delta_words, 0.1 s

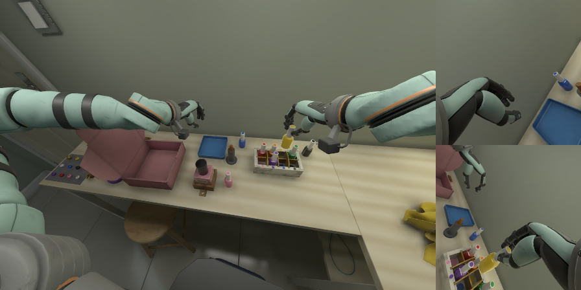R 174 275 283, -8 97 24, -32 -25 91, 10, tips 13 28 104, 18 50 106, 3 52 105. L -90 312 385, 16 94 30, -43 34 -83, 20, tips 13 -23 105, 18 -56 106, 3 -55 105. Base. Head 19 36. Camera 472, -6 75 66, 100 8 0

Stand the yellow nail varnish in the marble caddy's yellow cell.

R right 14 down 23 away 21 tipnear 1 cw 7 tipright 1 close 10t500505498i500498499m500499499 L right 0t500501499i500500500m500500500 B500500500 E500499
